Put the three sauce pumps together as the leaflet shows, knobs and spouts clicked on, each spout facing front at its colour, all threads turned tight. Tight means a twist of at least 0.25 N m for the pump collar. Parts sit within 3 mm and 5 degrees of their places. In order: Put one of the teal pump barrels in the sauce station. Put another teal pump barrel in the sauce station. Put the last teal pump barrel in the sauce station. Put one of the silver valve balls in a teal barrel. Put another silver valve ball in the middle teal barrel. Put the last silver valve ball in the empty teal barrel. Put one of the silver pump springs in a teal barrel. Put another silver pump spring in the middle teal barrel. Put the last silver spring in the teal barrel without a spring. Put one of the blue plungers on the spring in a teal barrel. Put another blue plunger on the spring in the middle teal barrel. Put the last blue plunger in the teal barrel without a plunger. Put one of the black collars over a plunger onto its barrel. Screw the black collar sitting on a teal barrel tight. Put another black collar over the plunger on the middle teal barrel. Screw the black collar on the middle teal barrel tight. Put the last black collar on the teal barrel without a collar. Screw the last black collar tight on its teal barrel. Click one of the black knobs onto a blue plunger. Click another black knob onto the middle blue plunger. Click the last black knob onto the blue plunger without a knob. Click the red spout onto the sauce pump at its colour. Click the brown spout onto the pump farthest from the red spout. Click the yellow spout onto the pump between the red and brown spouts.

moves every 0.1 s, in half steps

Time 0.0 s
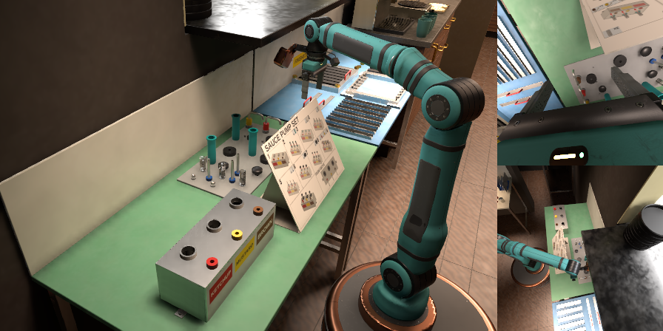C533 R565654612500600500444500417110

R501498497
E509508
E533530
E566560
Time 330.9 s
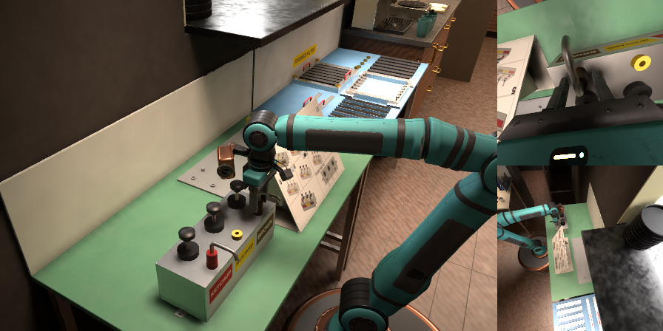C533 R513680474500600500452500412044

R501454502
R499438503
R489430513501498502500
R474430527502496504500
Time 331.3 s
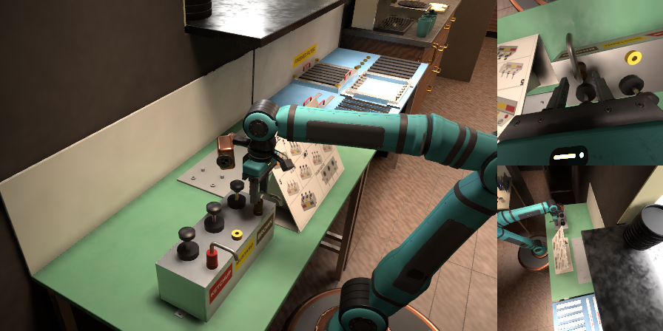C533 R513672475500600500452500412044

R456438554504494507500
R442452584506492508500
R439468609506492511500
R443482628507492510500
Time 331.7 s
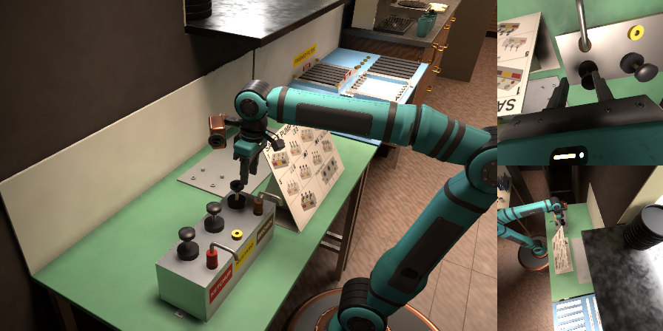C533 R506664484496600502455500411044

R453494637507494513500
R463504644507496513500
R474510646508496512500
R483514647507498511500
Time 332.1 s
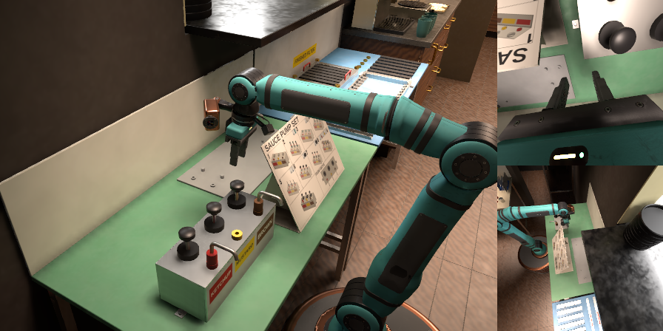C533 R498663508488599504458499409044

R489518648508500512500
R493522648507500512500
R499522648507502511500
R502524648507502509500
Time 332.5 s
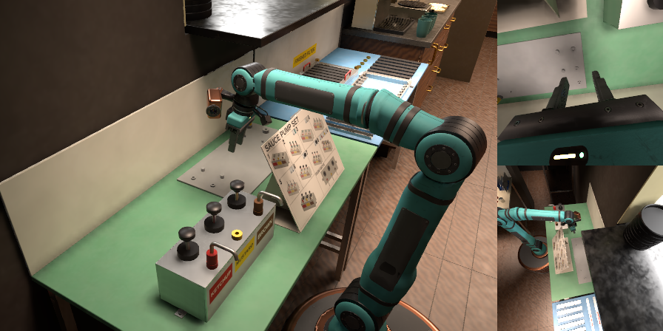C533 R496667532482598507458499409044

R503524647507502509500
R505524647507502510500
R508524647506502510500
R511524646506502510500
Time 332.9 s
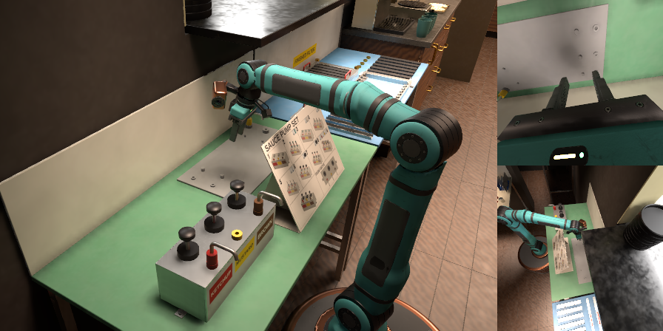C533 R496671556477597510457499410044

R511524647507504508500
R513522645506504509500
R514522646506504509500
R515520647506504509500
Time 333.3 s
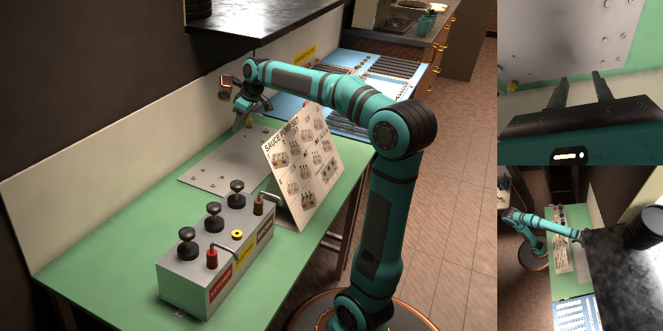C533 R498674580472595512456499410044

R515520647507504507500
R517520645505504506500
R517520644505502506500
R518520645505502506500
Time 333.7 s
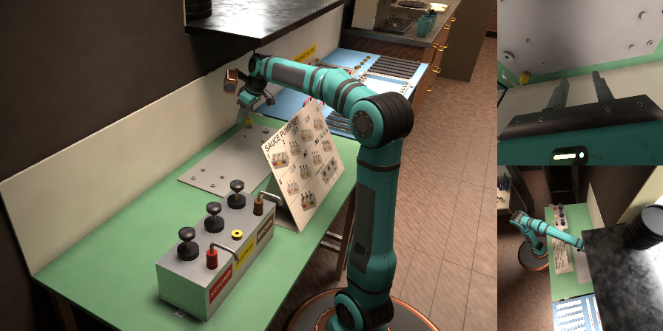C533 R500678604469594515454499411044

R517520645505504506500
R518518645505504506500
R519518643505504506500
R521520643505504506500
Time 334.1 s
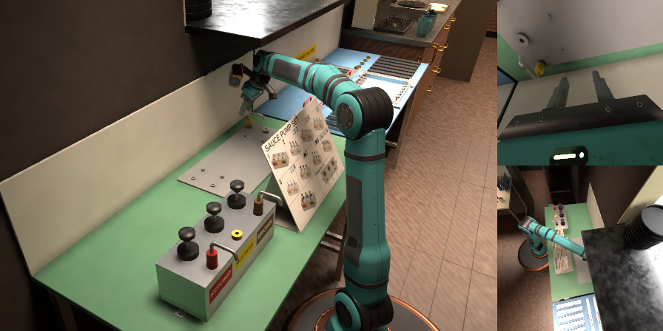C533 R502681624466593517453499412044

R521522638505504506500
R520526633505504506500
R517528619505502506500
R516530598
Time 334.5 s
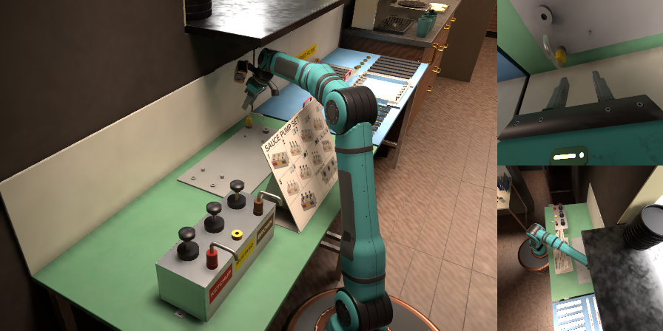C533 R506686649463591520451499413044

R513528571503502502500
R508526542503502502500
R504520521
hold
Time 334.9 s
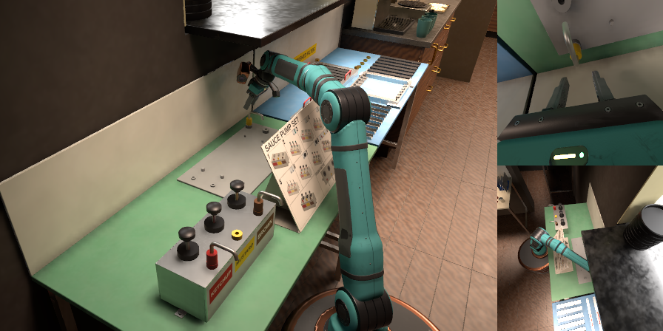C533 R507691659462590521451500413044

hold
hold
hold
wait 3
R500494497
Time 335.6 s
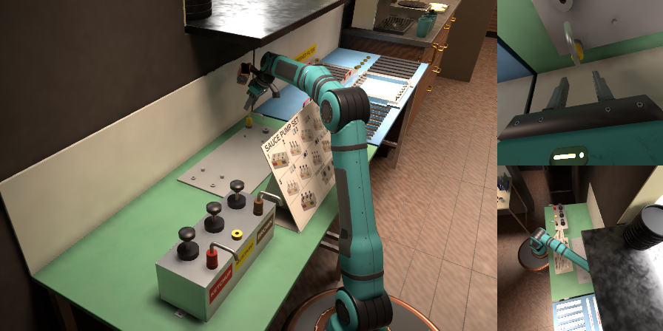C533 R507691659462590522451500413044

hold
hold
R501496496
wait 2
R501512498
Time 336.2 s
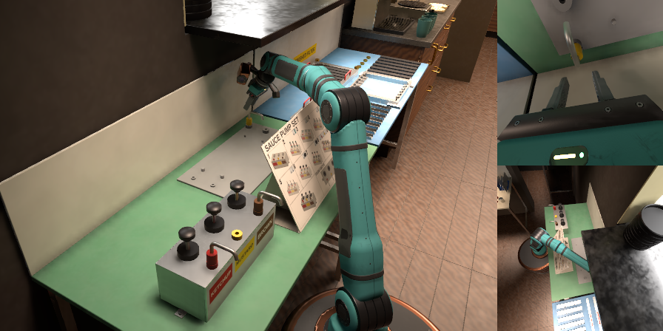C533 R507691659462590522451500413044

R501530498
R501556498
R500570497
R500570497
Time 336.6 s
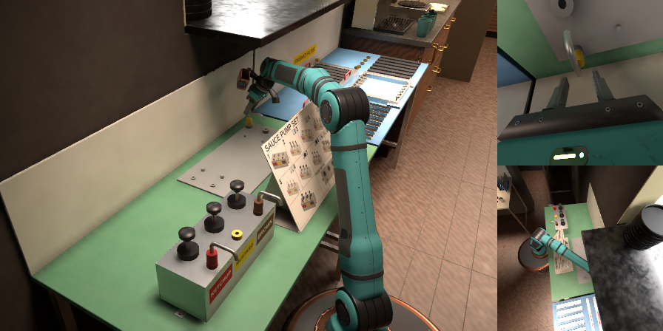C533 R507699659462590522451500413044

R501564496
R502546497
R502530497
R501514498
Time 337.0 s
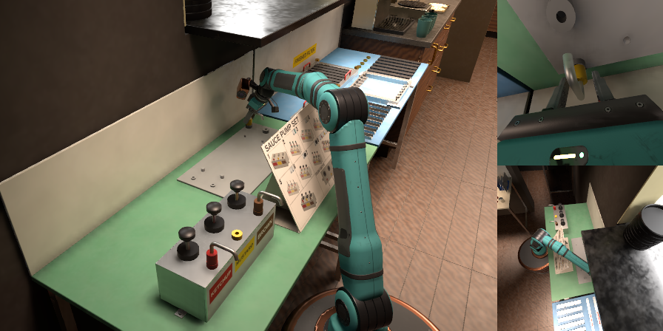C533 R507708659462590522451500413044

R500506497
hold
R500498497500500500460
R501496498500500500460
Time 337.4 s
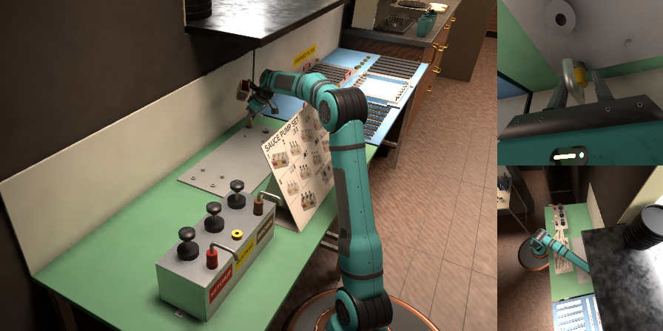C533 R507709659462590522451500413034

R501496498500500500466
hold
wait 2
R500480497
R501462496
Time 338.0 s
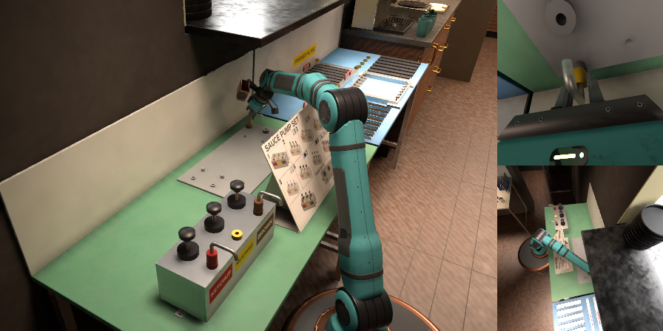C533 R507709659462590521451500413024

R498444486500502500500
R496434469
R490426441500506500500
R486424413500508500500
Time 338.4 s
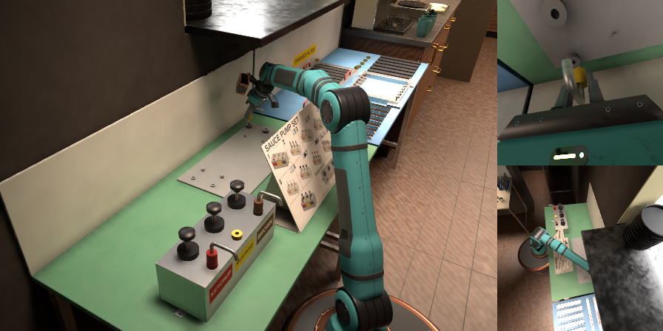C533 R506700656462590522449500414024

R482424388500510500500
R478430375500510500500
R478436369500510500500
R478440366500510500500
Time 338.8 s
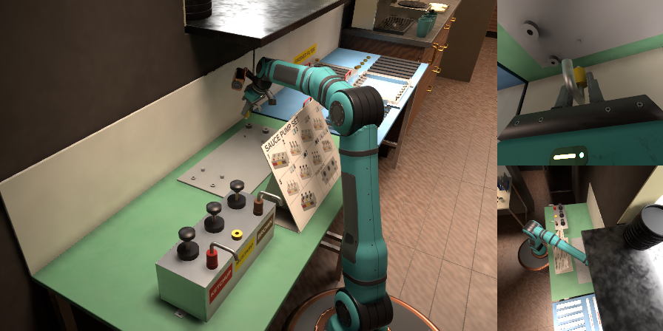C533 R503689637463590524444500417024

R480444364500510500500
R480446361500510500500
R481448359500510500500
R482448359500510500500
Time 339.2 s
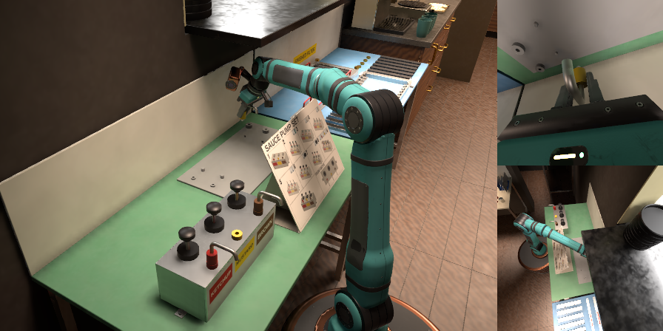C533 R500680615465590527440500420024

R482450358499508502500
R483452361499508502500
R485454360
R485454358500506500500
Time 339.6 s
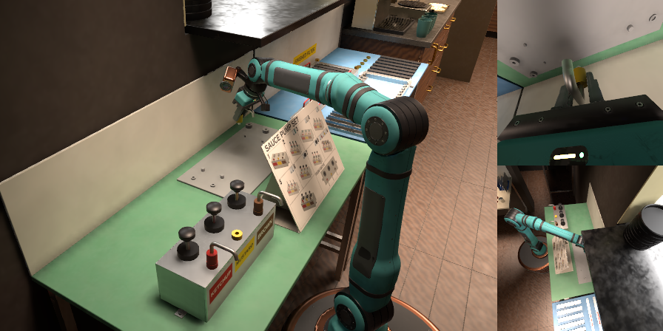C533 R497673593466589529436500423024

R485456357
R486456356500504500500
R488458358498504499500
R489460357498504499500
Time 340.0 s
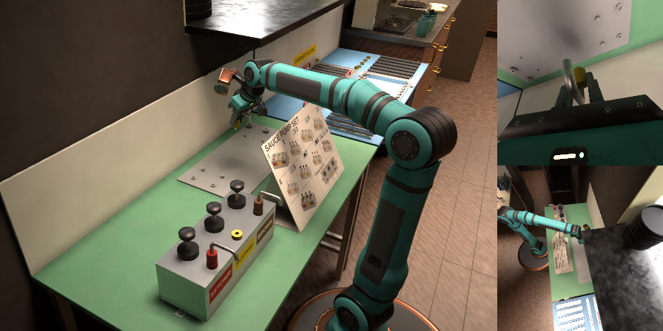C533 R494666570467590530434501425024

R491462356
R490464354
R494466354
R493468354
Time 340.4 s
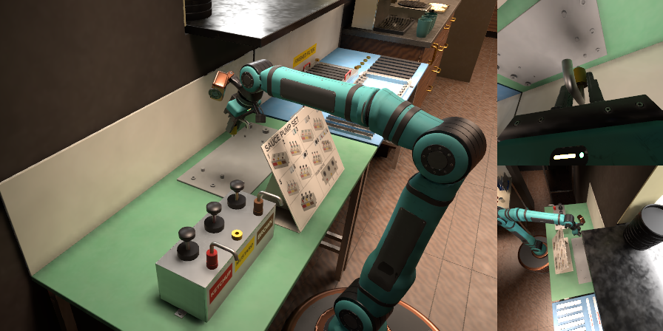C533 R492660547468590530433501426024

R496470353
R498474352497498501500
R501478351497496501500
R503482352497494501500
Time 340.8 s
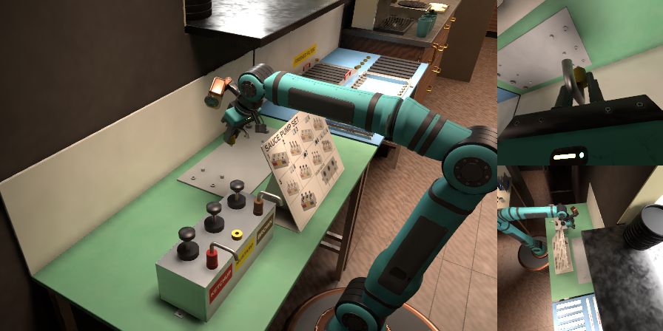C533 R492657523468590530433501426024

R504486352499492502500
R507492350497492501500
R508498351497490501500
R512502352498490499500
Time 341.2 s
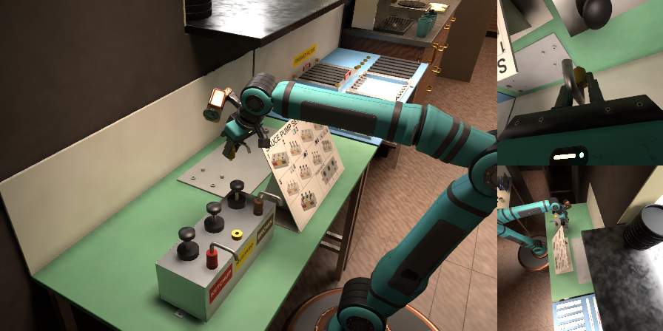C533 R492655500466590529436500423024

R514512352498488499500
R515520352498488499500
R518530355497486501500
R518540358497486501500
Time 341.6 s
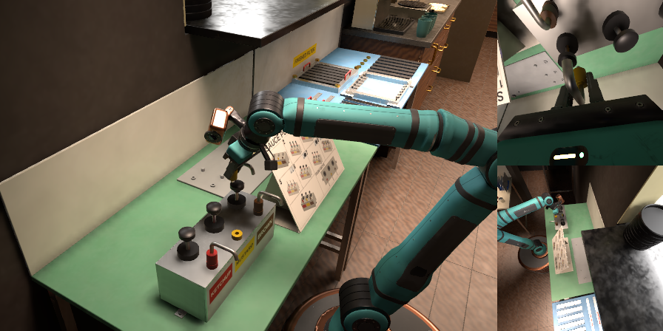C533 R494657479465590527440501420024

R518550367497486501500
R516558378498486499500
R515560400498488499500
R512558421498490499500
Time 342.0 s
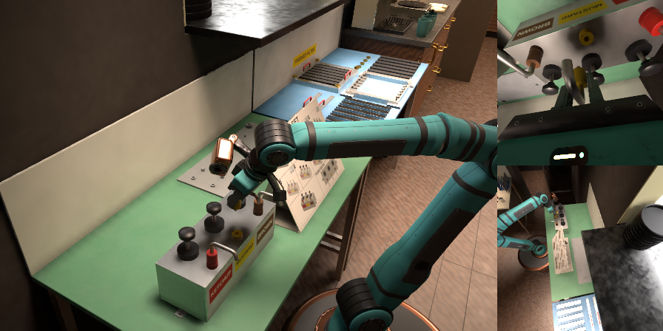C533 R497666456463589524447501415024

R509548448
R505536469497496500500
R503520485
hold
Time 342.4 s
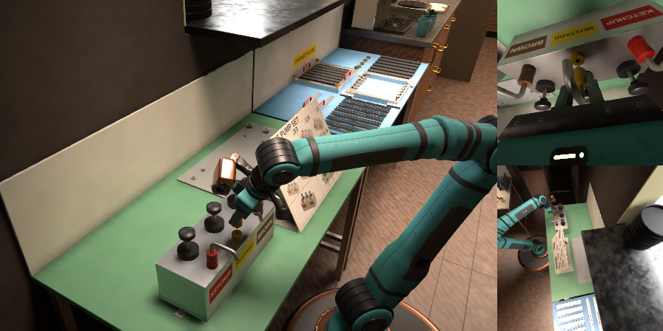C533 R498673450462590523449500414024

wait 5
R500500500
hold
hold
hold
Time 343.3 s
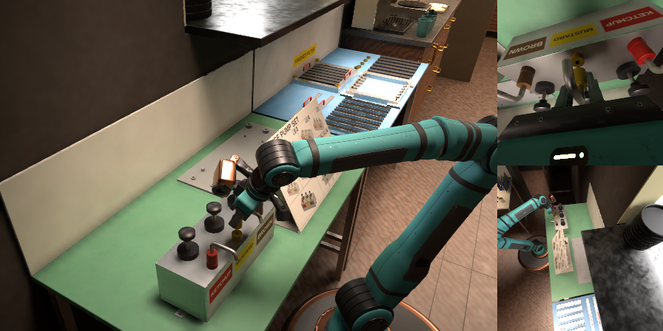C533 R498674450462590522450500414024

R503508500
R503516500
R501524498
R501526498
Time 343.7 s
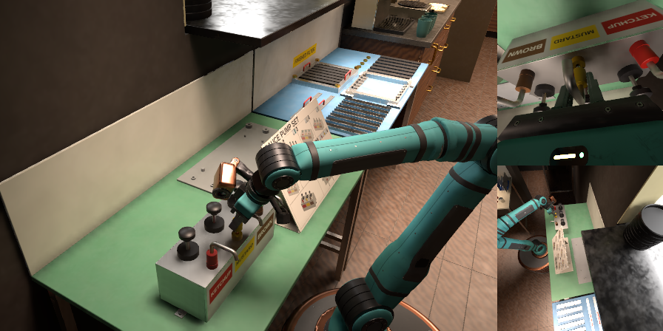C533 R498677450462590522450500414024

R501528498
R501528498
R501526498
R501520498
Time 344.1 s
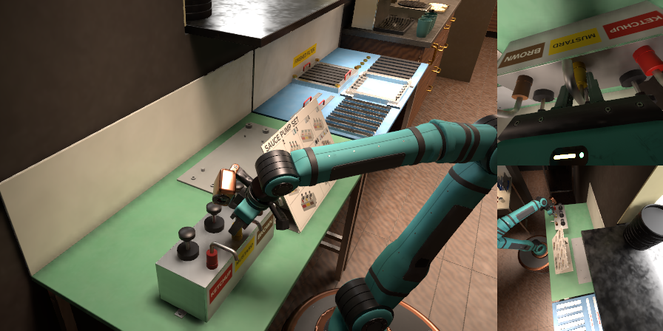C533 R498680450461590522450500414024

R503518500
R503516500
R503510500
R503502500
R503496500
R503492500
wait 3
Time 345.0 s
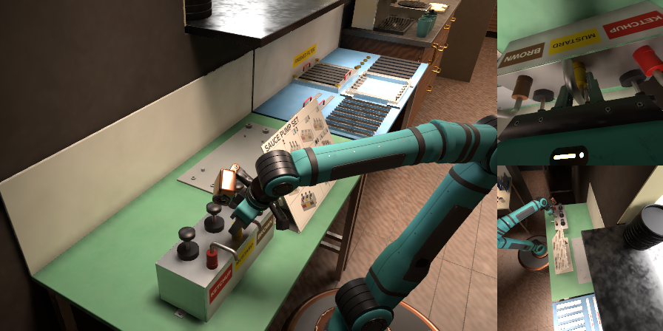C533 R498680450461589522450500414024

R504492498500500497520
hold
hold
hold
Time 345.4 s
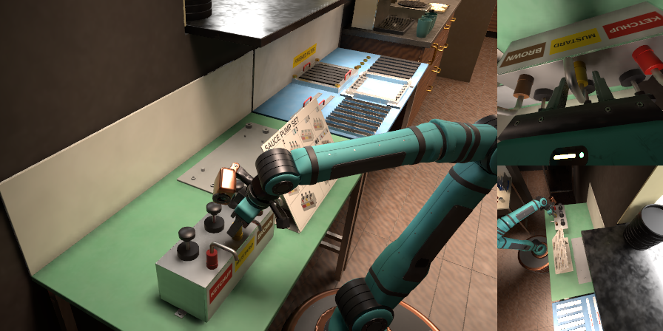C533 R498679450462590522450500414044

R504490498500500500500
R509478494
R516456489
R520436487
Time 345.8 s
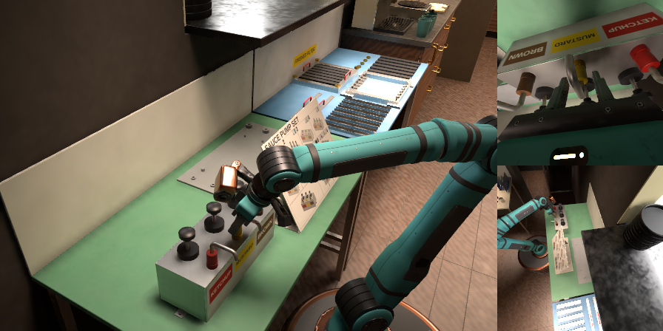C533 R499678449462590522450500414044

R516424489496500495526
R502420494491500486500
R484422501486500475500
R470422503480500466500
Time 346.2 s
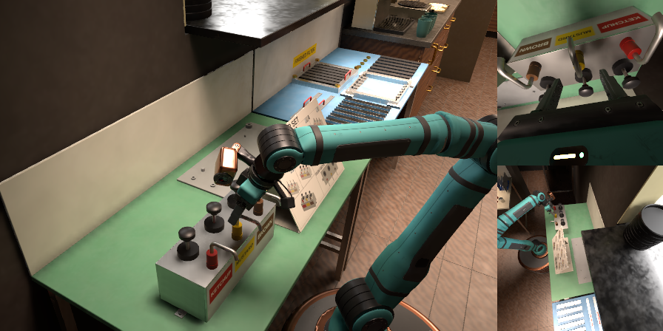C533 R501664448468593518450500414070

R463426504480498462500
R463432504478498462500
R467440505479498464500
R473450504483500469500
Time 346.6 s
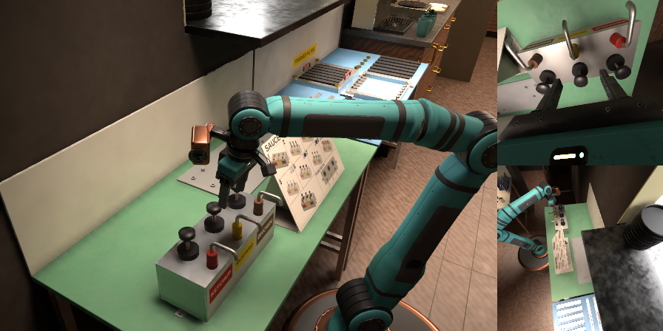C533 R495653449487599507450500413070

R480462501487500476500
R486472501491500482500
hold
R498490501
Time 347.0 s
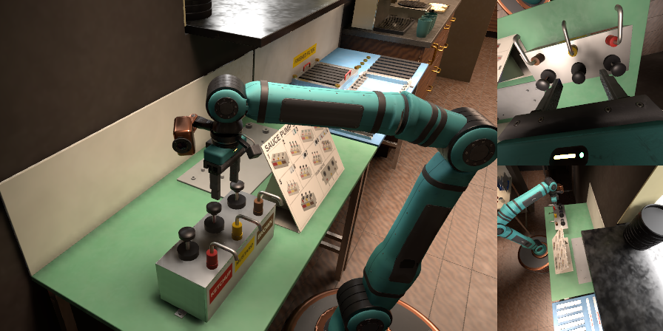C533 R492648449498600501450500413070

R500494500499500498500
hold
R502498499
hold
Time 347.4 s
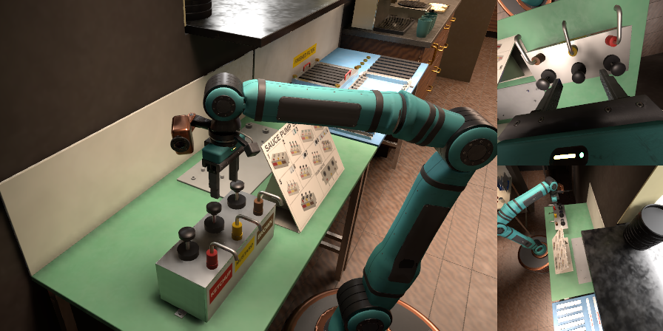C533 R491648449500600500450500413070

hold
hold
R504498500
hold
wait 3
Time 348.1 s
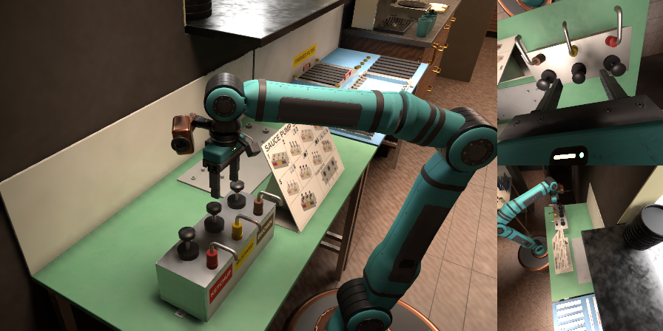C533 R492648449500600500450500413070

hold
hold
hold
hold
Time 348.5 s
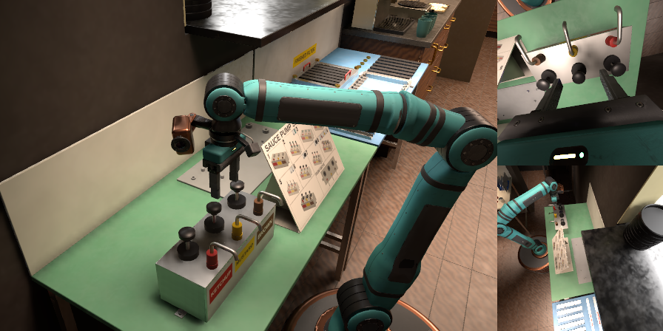C533 R492648449500600500450500413070

hold
hold
hold
hold
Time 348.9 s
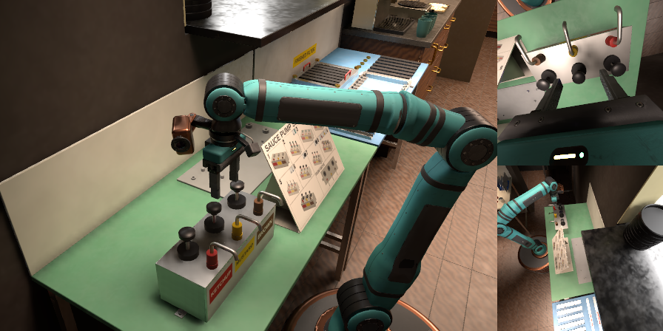C533 R492648449500600500450500413070

done
